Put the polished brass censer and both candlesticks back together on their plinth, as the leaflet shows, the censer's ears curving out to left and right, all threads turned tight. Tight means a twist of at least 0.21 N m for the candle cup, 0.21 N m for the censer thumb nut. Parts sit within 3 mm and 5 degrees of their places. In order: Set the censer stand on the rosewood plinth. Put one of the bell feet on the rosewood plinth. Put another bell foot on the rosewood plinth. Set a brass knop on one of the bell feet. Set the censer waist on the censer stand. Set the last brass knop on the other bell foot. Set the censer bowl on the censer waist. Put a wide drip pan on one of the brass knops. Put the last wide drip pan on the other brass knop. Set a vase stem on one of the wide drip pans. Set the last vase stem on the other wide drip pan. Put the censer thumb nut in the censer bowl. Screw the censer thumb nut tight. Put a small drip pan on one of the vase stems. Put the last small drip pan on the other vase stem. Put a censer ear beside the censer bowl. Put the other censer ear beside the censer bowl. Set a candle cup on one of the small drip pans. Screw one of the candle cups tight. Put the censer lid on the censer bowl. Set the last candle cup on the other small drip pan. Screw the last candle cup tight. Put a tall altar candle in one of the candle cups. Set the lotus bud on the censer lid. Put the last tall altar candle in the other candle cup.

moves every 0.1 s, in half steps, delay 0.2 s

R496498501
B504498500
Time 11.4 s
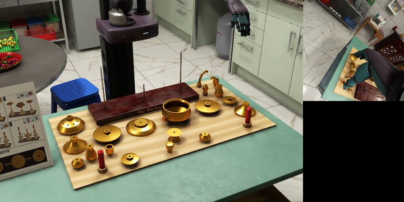C530 R595632633500600500539500408096t515488623i521606624m504606625r487607622l472604602e515552709

B514491500
B527483500
B539476500
R498500492 B546473500
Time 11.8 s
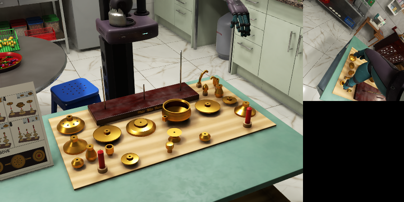C530 R594632627500600500539500408096t515488623i521606624m504606625r487607622l472604602e514551703

B547472500
B543474500
B535478500
B524485500
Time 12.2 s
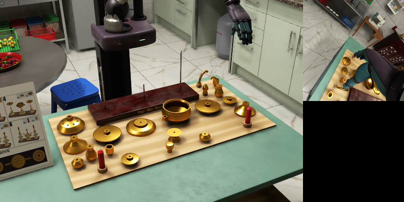C530 R591632603500600500539500408096t515488623i521606624m504606625r487607622l472604602e511552680

B510494500
hold
hold
hold
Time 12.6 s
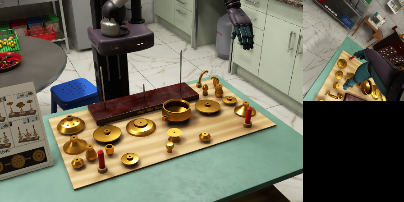C530 R590632596500600500539500408096t515488623i521606624m504606625r487607622l472604602e510551673

hold
hold
hold
hold
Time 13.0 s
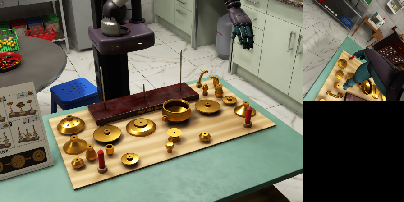C530 R590632596500600500539500408096t515488623i521606624m504606625r487607622l472604602e510552673

E507505
E529522
E557543
E578559
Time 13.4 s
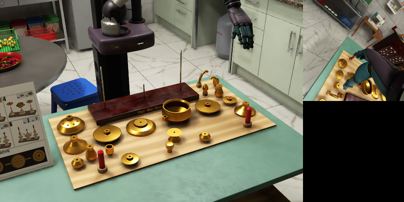C530 R590632596500600500539500408096t515488623i521606624m504606625r487607622l472604602e510552673

E578559
E556542
hold
hold
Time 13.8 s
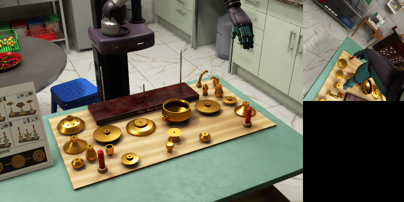C530 R590632596500600500539500408096t515488623i521606624m504606625r487607622l472604602e510552673

hold
hold
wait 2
R471498491500508502500
R443496480501516506500
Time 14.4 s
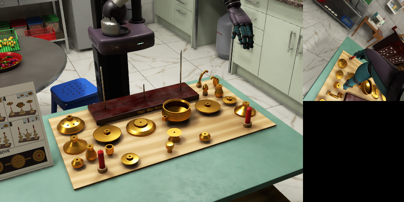C530 R590632596500600500539500408096t515488623i521606624m504606625r487607622l472604602e510552673

R411494466503524509500
R392494458502528511500
R382492455502532513500
R378492454502534514500
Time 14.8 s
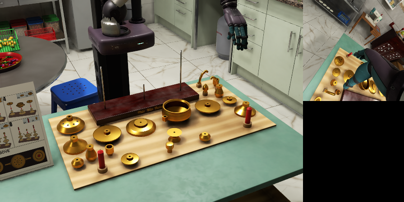C530 R582632593497600501531502405096t515488623i521606624m504606625r487607622l472604602e508550673

R378492454502534514500
R378494452503534515500
R377494452503534515500
R377494452503534515500
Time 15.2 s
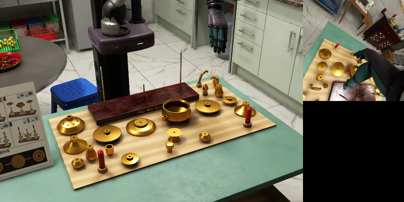C530 R558630584489599504509505400096t515488623i521606624m504606625r487607622l472604602e504547672

R378494454502532513500
R378494454502532514500
R376494454502534514500e509506481
R377494452502534514500
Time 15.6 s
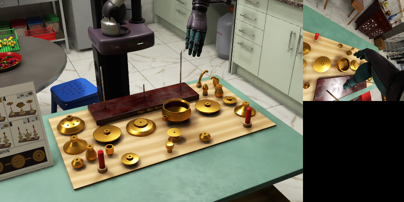C530 R536630575482598509487507401096t515488623i521606624m504606625r487607622l472604602e503546669

R378494452502534513500
R377494452502534513500
R377494452502534513500
R376494454503532515500
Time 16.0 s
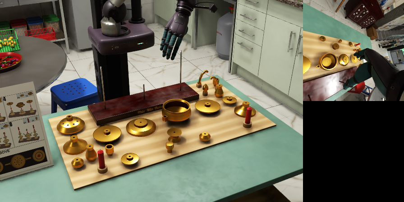C530 R517629568477596514469506405096t515488623i521606624m504606625r487607622l472604602e504547665

R378494452503532515500
R377494452502534514500
R377494452502534514500
R376494454502534513500
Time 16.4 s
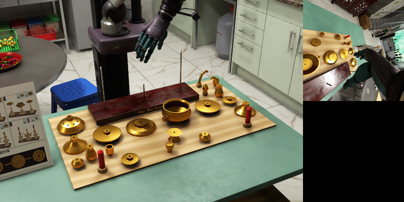C530 R492628558472593522447504415096t515488623i521606624m504606625r487607622l472604602e507550654

R376496454502532513500
R375494451502532513500
R375494451502532514500
R374494453502534514500
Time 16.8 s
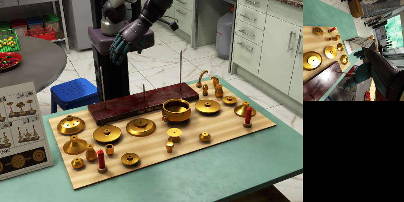C530 R471627550470591529431500428096t515488623i521606624m504606625r487607622l472604602e507555640

R376496454502534514500
R376496454502534514500
R375496451502532513500
R375496451502532513500
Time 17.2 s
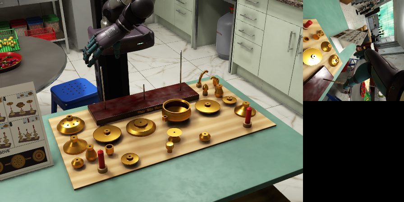C530 R449626541469588537417494444096t515488623i521606624m504606625r487607622l472604602e504563622

R376496454502532513500
R382496457502532513500
R403496465502526511500
R427498475501520508500
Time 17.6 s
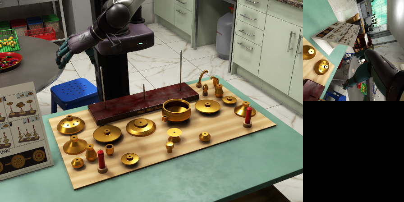C530 R427625532471584545408488462096t515488623i521606624m504606625r487607622l472604602e493573604

R460498487
hold
R496498501
hold
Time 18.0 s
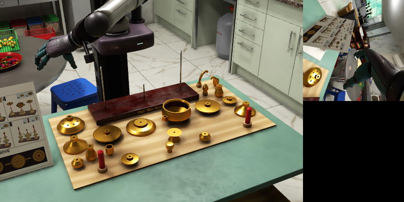C530 R415625528472583549405484473096t515488623i521606624m504606625r487607622l472604602e485579596

hold
hold
hold
R499498504
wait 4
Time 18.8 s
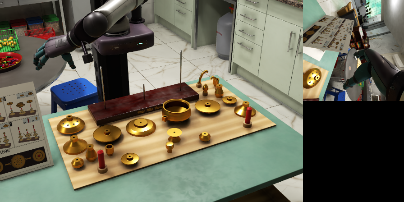C530 R415625528472583548405484473096t515488623i521606624m504606625r487607622l472604602e486579596

Ri499500500m500493500r500499500
Ri497500500m500467494r500480501l501492504
Ri495500500m501444473r501448487l503463506
Ri495500500m502448456r502436457l507439486
Rm502470459r502456447l507444457
Rm501491477r502484459l505472452
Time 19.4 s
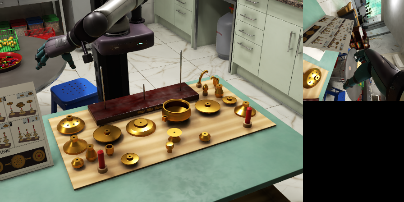C530 R415625528472583548405484473080t515488623i517605624m505561611r488570618l473582609e486579596

Rm501498492r501498485l501496470
Rm500499495r500500498l500500493
Rm500500496r500500498l500500498
Rr500500498l500500498
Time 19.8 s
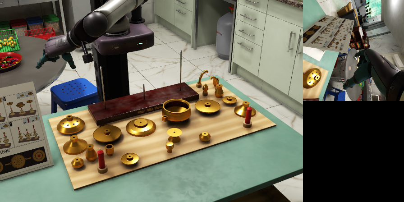C530 R415625528472583548405484473072t515488623i515605624m506544578r490540569l479539561e486579596

Rl500500498
Rr500500498l500500499
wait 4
R502500502t500501501i500498501
R519514507492498497500t500512502i500484502e524500512
R542532514483498491500t500512501
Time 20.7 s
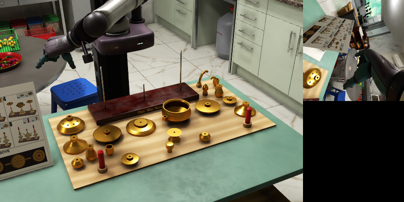C530 R415625528472583548405484473072t515488623i515605624m506544575r490540566l479539560e486579596

R570554520474496487500t500514501
R587566526466494484500i500498499
R597576527463492481500t500504499
R599578528463492481500t500497499i500499500
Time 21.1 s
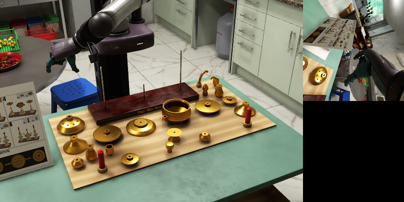C530 R423632530476589539405486473050t515502627i515589626m506544575r490540566l479539560e495575604

R597580527463492481500t500502500i500491500m500500499r500501499l500500499
R597580527463494479500t500501499i500499500r500501500l501500500
R597580527463494479500t500502499i500502500
R597580527461494479500
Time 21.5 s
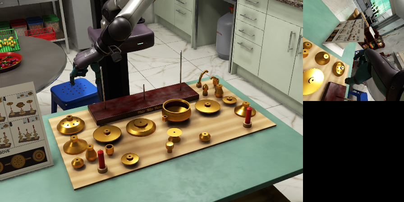C530 R441646533485598516405491470046t515503625i515585625m506544574r490540566l478539559e507571617

R597582527461492481500m500500501
R596582529463492481500
R595582527463492479500
R595582527463492479500
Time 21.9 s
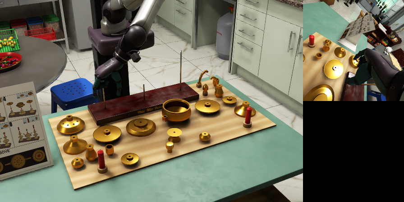C530 R460661537498600492405495468047t515504624i515589625m506544574r490541566l479539560e516572628

R593582527463494479500
R589582526465494482500
R564572519474496485500
R536560513483496491500
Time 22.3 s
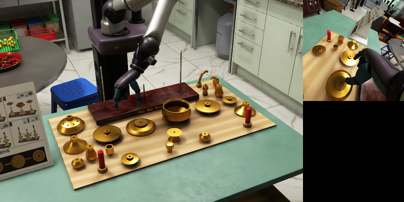C530 R478676541510595470407499464047t515504624i515590625m506544575r490541566l479539560e526580637

R513536504
hold
hold
hold
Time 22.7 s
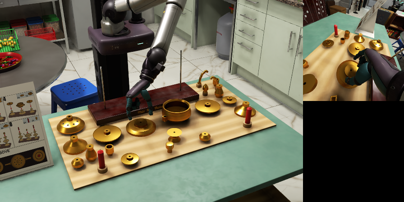C530 R485686542516591461407500463047t515504624i515590625m506544575r490541566l479539560e529586639

hold
hold
hold
R496498499
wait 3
R495516503t500506500i500495500
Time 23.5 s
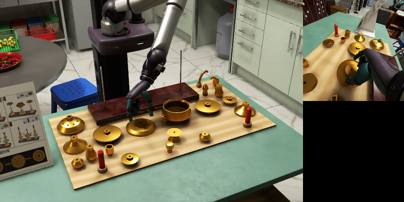C530 R485686542516591461407500462047t515504624i515590625m506544575r490541566l479539560e529586639

R493530505
R493538505i500495500
R495532503t500505500i500495500
R496520501t500504500i500495500
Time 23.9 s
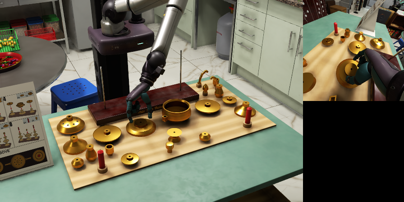C530 R484690543516591461407500462040t515509624i515585625m506544575r490541566l479539560e530589638

Rt500504500i500495500
Rt500503500i500495500
Rt500503500i500495500
Rt500504500i500495500
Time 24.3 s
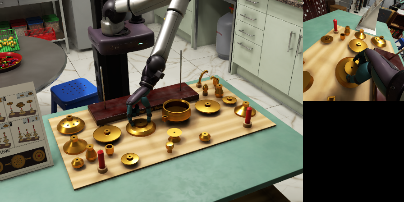C530 R484693543516591461407500462033t515513624i515579625m506544575r490541566l479539560e530591637

Rt500504500m500500499
Rt500516498i501485497m500500497r500500497l500500498
Rt501526495i502475494l500500497
Rt501529494i503472493m500500497r500500497
Rt502530493i504471492m500500497r500500497l501500497
Ri504471492m500500497r500500497
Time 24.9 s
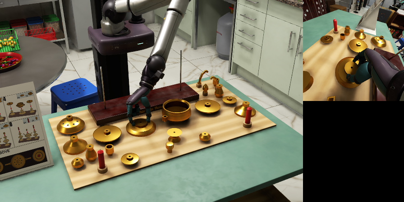C530 R484693543516591461407500462029t516515624i514576625m506544572r490541563l479539557e530591637

R498496502m500500497l501501498
R499476506t501530493m500500497r500500497l500500498
R498452514500502500500
R500424533498506500500m500500497r500501497l500500498
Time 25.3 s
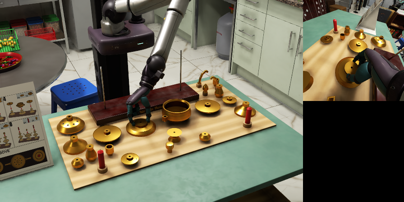C530 R484693543516591461407500463029t516516624i515576625m506544568r490540561l479539555e530591637

R504414558500510500500t502521493i503480493m500500497r500501497l500501498
R505410576500512500500t501511496i501490497m500500497
R504424572500512500500t498490505i497511506m500500509r500499508l500499507
R500456545t499492505i498511506
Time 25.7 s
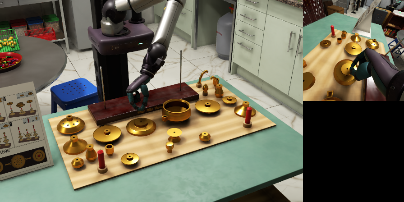C530 R485678551514591460406500467000t516540620i518551620m506544564r490541557l479540552e530581650

Rt499494504i498508505m500500509
Rt500502501i500500501
Rt500506500i501495500
Rt500506500i501494500
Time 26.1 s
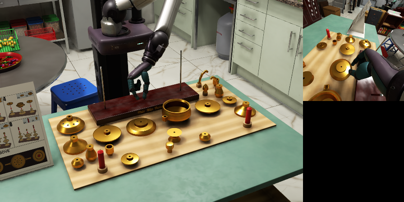C530 R485672557512591459404500470003t515534624i515560626m506544574r490540566l479539559e530579657

Rt500505500
Rt500505500i500495500
R496504497t500491500i499505500
R497518483500496500500t500478500i499521499
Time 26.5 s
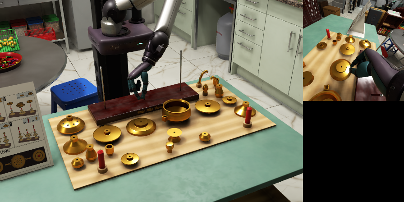C530 R485672557512591459404500470000t515540625i516554626m506543574r490540566l479539560e530579658

R496538463500494500500t500466500i499529500
R498556445500490498500t500471500i499528500
R495564438500490498500i500519499
R495556446500490500500i500509499
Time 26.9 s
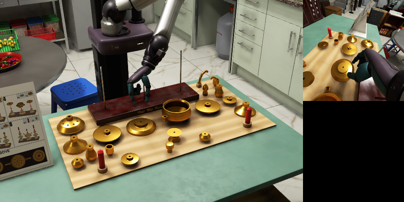C530 R485678551514591460405500467036t515511625i515581626m506544574r490540566l479539560e531582650

R496538463
R497520481
hold
hold
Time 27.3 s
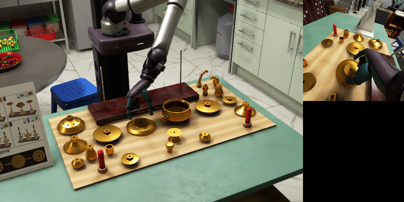C530 R485686543515591461407500463048t515504625i515589625m506544574r490540566l479539560e530587640

hold
R498514500t500503500i500494500
R496528499500498498500
R496534501
R496530501t500503500i500495500
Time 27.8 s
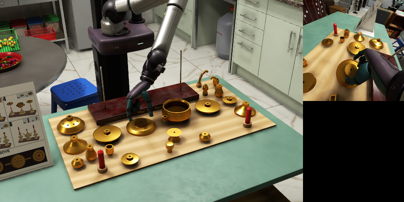C530 R485688543515591461407500463045t515505625i515587625m506544574r490540566l479539560e530589639

R498520502i500495500
Rt500503500i500495500
Ri500495500
Rt500503500i500495500
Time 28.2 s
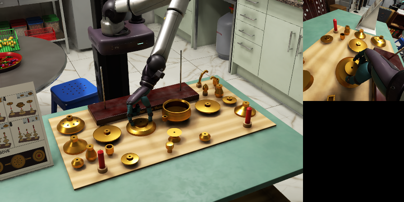C530 R485693543516591461407500462040t515508625i515581625m506544574r490540566l479539560e530591637

Ri500495500
Rt500503500i500495500
Rt500504500i500495500
hold
Rt500504500i499500500
Rt499504500
Rt499505500
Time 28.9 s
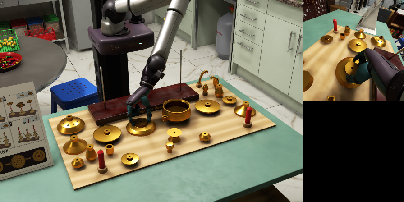C530 R485693543516591461407500462033t516513625i515579625m506544574r490540566l479539560e530591637

hold
Rt499505500i500499500
Ri500499500
Rt499505500
Rt500506499i501494499
Rt500517497i502483497m500500497r500500498l500501498
Rt501527494i503473494r500500497l501500497
Rt501529493i503472493m500500497
R497498504t501530492i503471492m500500497r500500497l501501497
R497478504500502500500m500500497r500500497l501500497
